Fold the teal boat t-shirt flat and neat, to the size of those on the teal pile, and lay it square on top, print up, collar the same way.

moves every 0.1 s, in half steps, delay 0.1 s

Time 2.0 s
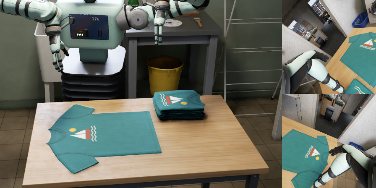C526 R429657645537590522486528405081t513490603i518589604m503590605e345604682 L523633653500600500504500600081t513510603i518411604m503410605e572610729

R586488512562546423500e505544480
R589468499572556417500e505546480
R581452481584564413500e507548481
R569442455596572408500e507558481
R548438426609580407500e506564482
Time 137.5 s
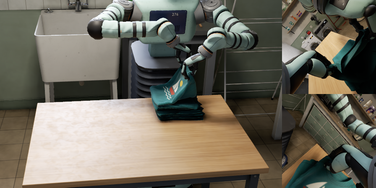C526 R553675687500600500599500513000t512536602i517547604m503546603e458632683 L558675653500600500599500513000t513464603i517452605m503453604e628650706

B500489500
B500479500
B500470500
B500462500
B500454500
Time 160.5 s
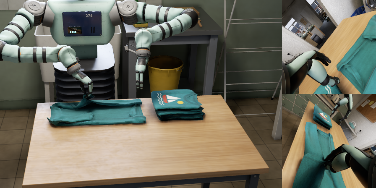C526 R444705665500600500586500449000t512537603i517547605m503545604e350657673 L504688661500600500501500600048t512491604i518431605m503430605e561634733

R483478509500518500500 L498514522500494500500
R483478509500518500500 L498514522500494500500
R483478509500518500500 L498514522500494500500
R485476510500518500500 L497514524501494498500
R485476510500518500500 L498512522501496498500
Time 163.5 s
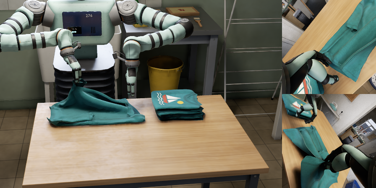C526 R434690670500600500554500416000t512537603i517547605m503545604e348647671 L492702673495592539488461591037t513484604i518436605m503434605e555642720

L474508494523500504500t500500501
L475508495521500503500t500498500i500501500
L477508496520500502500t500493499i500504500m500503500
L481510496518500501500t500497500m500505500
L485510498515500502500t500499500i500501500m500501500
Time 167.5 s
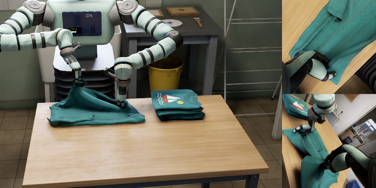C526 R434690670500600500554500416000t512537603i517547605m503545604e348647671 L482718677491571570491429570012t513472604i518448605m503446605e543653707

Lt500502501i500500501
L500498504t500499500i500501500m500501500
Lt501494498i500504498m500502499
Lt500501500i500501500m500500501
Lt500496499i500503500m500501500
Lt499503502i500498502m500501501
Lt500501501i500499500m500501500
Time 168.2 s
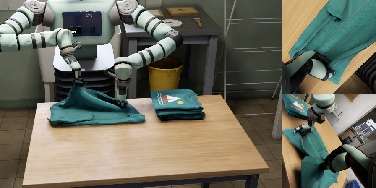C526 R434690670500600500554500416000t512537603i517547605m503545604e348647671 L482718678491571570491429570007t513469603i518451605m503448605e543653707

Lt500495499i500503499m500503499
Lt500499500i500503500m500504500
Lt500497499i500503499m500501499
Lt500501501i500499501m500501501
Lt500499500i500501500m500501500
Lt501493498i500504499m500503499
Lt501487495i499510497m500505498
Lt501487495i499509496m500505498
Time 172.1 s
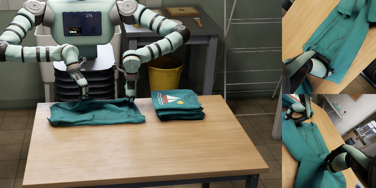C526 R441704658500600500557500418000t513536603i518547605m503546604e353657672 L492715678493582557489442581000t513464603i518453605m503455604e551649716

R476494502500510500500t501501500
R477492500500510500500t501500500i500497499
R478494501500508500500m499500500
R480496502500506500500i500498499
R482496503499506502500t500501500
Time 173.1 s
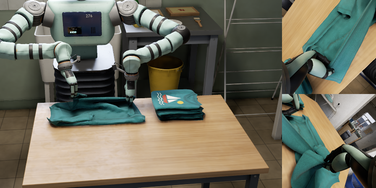C526 R431703658499600500544501410000t512534604i518545605m503546605e345654674 L492715678493582557489442581000t513464603i518453605m503455604e551649716

R487496502500504500500t501501500
R487496502500504500500
R487496502500504500500
R489496503
R489496503500502500500
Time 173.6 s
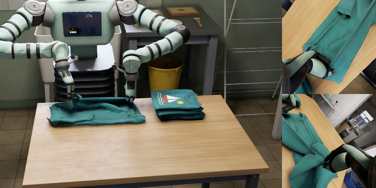C526 R427702658500600501541501409000t513533604i518545605m503546605e343654675 L492715678493582557489442581000t513464603i518453605m503455604e551649716

R490496501
R492496502500502500500
R493496503
R493496503499502502500
hold
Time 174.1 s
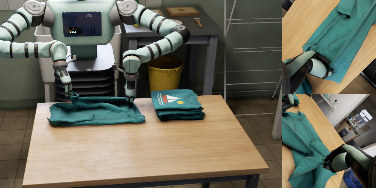C526 R425702659500600501540501408000t513533604i518545605m503546605e341653675 L492715678493582557489442581000t513464603i518453605m503455604e551649716

R496496502
hold
R499498502
hold
hold
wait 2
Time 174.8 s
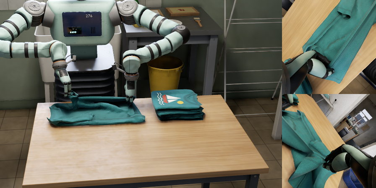C526 R424702659499600500539501408000t513533604i518545605m503546605e341653675 L492715678493582557489442581000t513464603i518453605m503455604e551649716

hold
R513498501t500503499
R529498499t501508497i499495498m501498499
R535498500t501513495i499491497m501496499
R535500500498500499500t502514494i499490496m501496498
R532502501
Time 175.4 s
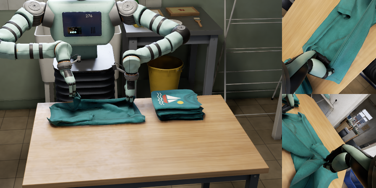C526 R431702658499600500539501408000t512535604i518545605m504544604e346654673 L492715678493582557489442581000t513464603i518454605m503455604e551649716

R531502500
R529502499
R529502499
R532506498
R532512498501498498500
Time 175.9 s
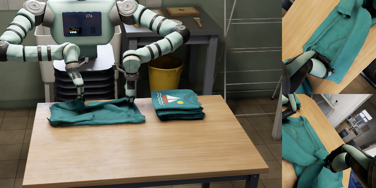C526 R439704657499600500539500408000t511537603i518544605m504543603e355657671 L492715678493582557489442581000t513464603i518454605m503455604e551649716

R530518497501496498500
R531522495498494499500
R531526495498494499500
R528528496500494500500
R525526494500494500500
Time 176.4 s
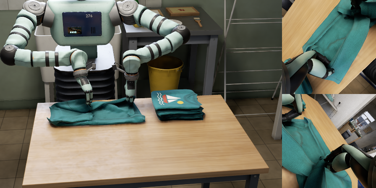C526 R449711655499600500543501410000t511537603i518544605m504543603e363661671 L492715678493582557489442581000t513464603i518454605m503455604e551649716

R521522496498494499500e518508501
R514514499
R508508498499498497500
Rt503507498i499494498m500500501
R499498502t502498501i500501500m499504502
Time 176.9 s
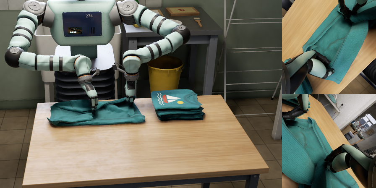C526 R453716654500600500546500411000t511537603i518544605m504543603e368664672 L492715678493582557489442581000t513464603i518454605m503455604e551649716

Rt502491502i500507501m499509502
Rt502490502i500508501m499509502
Rt502490501i500507500m500506501
Rt500495500i500503500
Rt500499500
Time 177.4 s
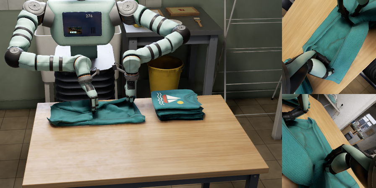C526 R453716654500600500546500411012t513527605i518552605m503552605e368664672 L492715678493582557489442581000t513464603i518454605m503455604e551649716

Rt500498500i500502500m500502500
Rt500498500m500503500
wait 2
Rt500497500i500502500m500502500
Rt500496500i500504500m500503500
hold
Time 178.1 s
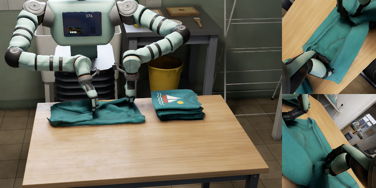C526 R453716654500600500546500411019t513523604i518555605m503556605e368664672 L492715678493582557489442581000t513464603i518454605m503455604e551649716

Rt500498500
Rt500498500i500502500m500502500
Rt500497500i500503500m500504500
Rm500503500
hold
Rt500498500i500502500m500502500
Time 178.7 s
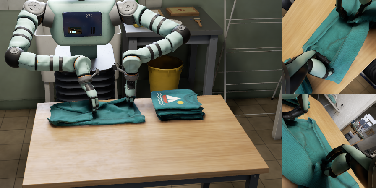C526 R453716654500600500546500411029t513519604i518561605m503561606e368664672 L492715678493582557489442581000t513464603i518454605m503455604e551649716

R498490503t500498500
R495480504500504500500t500498500i500502500m500502500
R492470505500506500500t500497500i500502500m500502500
R490464506500508500500m500502500
R488462505500510500500t500497500i500503500m500503500
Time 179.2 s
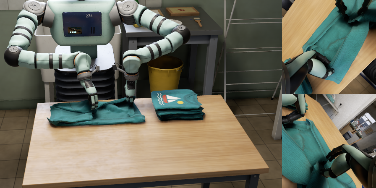C526 R452712655500600500543500410035t512516604i518563605m503563606e367662671 L492715678493582557489442581000t513464603i518454605m503455604e551649716

R486462503500510500500
R485466502499508502500
R483472501499508502500
R478474501502508501500
R476472502502508501500
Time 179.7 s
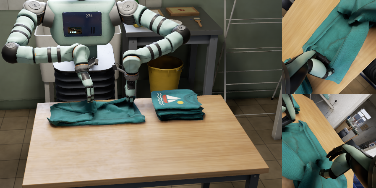C526 R449703655500600500535500406039t512514604i518566605m503566606e366658670 L492715678493582557489442581000t513464603i518454605m503455604e551649716

R471474501500510500500
R467474501500510500500
R463476499500508500500
R460476497500510500500
R457478498500510500500
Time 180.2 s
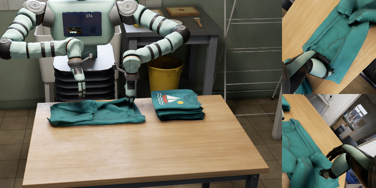C526 R440697655500600500527500404039t512514604i518566605m503566606e359653669 L492715678493582557489442581000t513464603i518454605m503455604e551649716

R459480499500508500500
R474488501
R492494502501502503500
hold
R501498503500500500500
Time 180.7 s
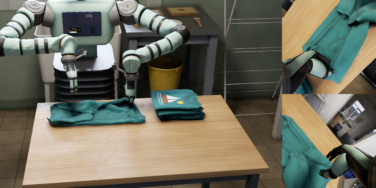C526 R433694654500600500522500402039t512514604i518566605m503566606e353650670 L492715678493582557489442581000t513464603i518454605m503455604e551649716

R499498502
hold
R499496502500498500500i500499500m500499500
R511496502502488504500
R521498503508476507500
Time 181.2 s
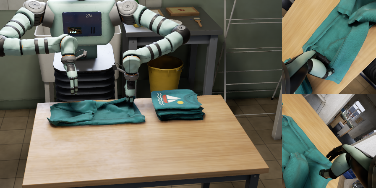C526 R434694654499600501524501403039t512514604i518565605m503565606e353650670 L492715678493582557489442581000t513464603i518453605m503455604e551649716

R526498504511472509500
R527498505509472508500t500501500m500499500
R526498504509472508500i500499500
R524498503509472508500
R523500504509472508500
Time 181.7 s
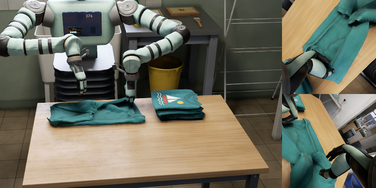C526 R441694655489599509548513413038t512514604i518564605m503564606e358650669 L492715678493582557489442581000t513464603i518454605m503455604e551649716

R523500504509474505500m500499500
R521500503508476507500t500501500i500499500
R521502503508476507500t500502500
R519502504508476507500t501504500i500497500m500498500
R519502504508478507500t500501500i500499500m500499500
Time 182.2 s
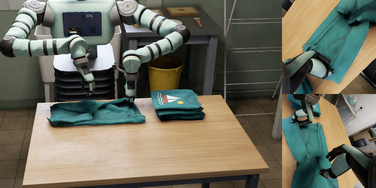C526 R447695655479597513567524429036t512515604i518563605m503563606e365650668 L492715678493582557489442581000t513464603i518454605m503455604e551649716

R519502504508478507500
R517502503507478509500t500501500i500499500m500499500
R517504503507480509500t500501500i499500500
R516504505508480507500t500499500
R514504504506480506500t500501500
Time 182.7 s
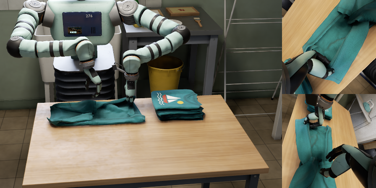C526 R452697656468594515577534447032t513517604i518562605m503561605e373650667 L492715678493582557489442581000t513464603i518454605m503455604e551649716

R514504504505482508500i500499500
R514506504505482508500
R512506503505482508500i501500500m500499500
R510504503505484508500i500499500
R510506503505486508500
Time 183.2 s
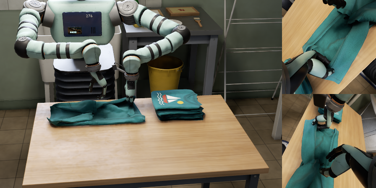C526 R456699656459590514582543463031t513518604i518561605m503561605e381650668 L492715678493582557489442581000t513464603i518454605m503455604e551649716

R510506503505486508500t500501500i500499500
R509506505504486505500t500501500
R507506504504486505500t500504499i500497499m500498499
R505508503503486507500t500501500i500499500m500499500
R505508503502488508500t500504500i500498500m500498500
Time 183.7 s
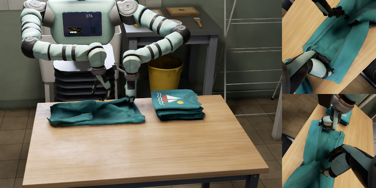C526 R459701657451586512583550477027t513519604i518559605m503560605e388651669 L492715678493582557489442581000t513464603i518454605m503455604e551649716

R505508503502490508500t500500501i500500501
R503508502503490507500t500504500i500498500
R502508504503490507500t499500500i500499500
R501508503500492507500t500499500i501500500
R499510502500492507500i500501500
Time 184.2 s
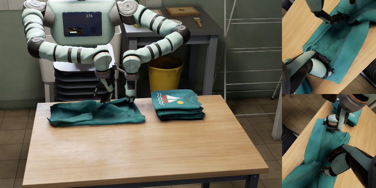C526 R460704657444582509581557487024t513522604i518558605m503558605e394652671 L492715678493582557489442581000t513464603i518454605m503455604e551649716

R499514502500492507500
R498520503500492507500
R498526503500492507500
R498532503500492507500
R499532502500494507500
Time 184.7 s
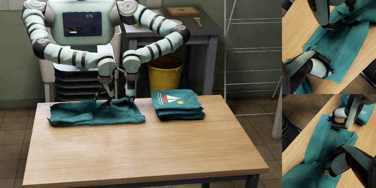C526 R460711657437578505577563494026t513520605i518559605m503558605e399654673 L492715678493582557489442581000t513464603i518454605m503455604e551649716

R499530502500494507500
R498524503500496504500
R496514502499498502500
R496506502
R493500503
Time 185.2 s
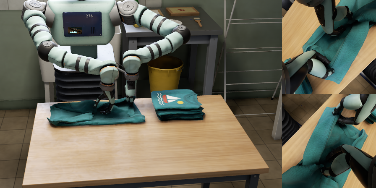C526 R460718657433574503574567497026t513520605i518559605m503558605e403657676 L492715678493582557489442581000t513464603i518454605m503455604e551649716

R492498502
R490498501
R487498502
R485498502
R482498503
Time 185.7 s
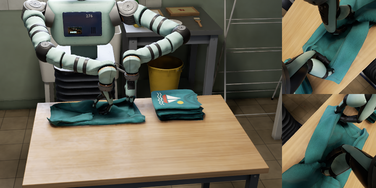C526 R458719657433574503574567497026t513520605i518559605m503558605e401658675 L492715678493582557489442581000t513464603i518454605m503455604e551649716

R482496503
R480496502
R482498503
R489498503
R495496501
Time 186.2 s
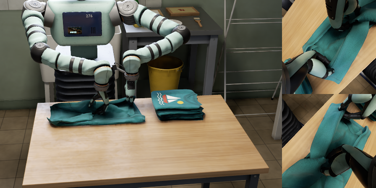C526 R454719657433575503574567497026t513520605i518559605m503558605e396659673 L492715678493582557489442581000t513464603i518454605m503455604e551649716

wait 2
Rt500502500i500498500m500498500
Rt500506498i500496499
Rt501512497i500493498m500496499
Rt501514496i500492498m500496498
Rt501511497i500493498m500496498
R496496502t501508498i500495499m500497499
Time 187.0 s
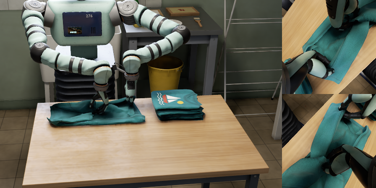C526 R453719657433574503574567497011t514530602i518552604m504555604e396659673 L492715678493582557489442581000t513464603i518454605m503455604e551649716

R495496501t500506499i500496499m500497500
R495498501
Rt500504499i500496499m500497500
hold
Rm500498500
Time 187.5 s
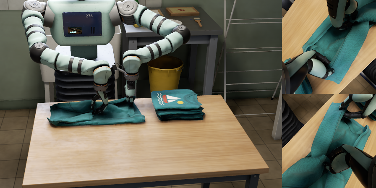C526 R453719657433574503574567497000t514537601i518548603m504550604e395659673 L492715678493582557489442581000t513464603i518454605m503455604e551649716

R496496502t500505499i499495499m500498500
Rt500506498
Ri499494499m500497500
R496498500t501507497i500493498m500497499
hold
Rt501508497i500492497m500498499
